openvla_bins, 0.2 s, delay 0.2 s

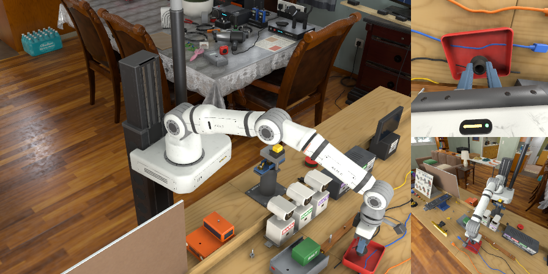R 508 352 1356, 0 82 58, -61 46 -64, 24. Base. Camera 1127, -1 -82 -57

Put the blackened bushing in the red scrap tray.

128 129 129 128 128 128 0 128 128 128
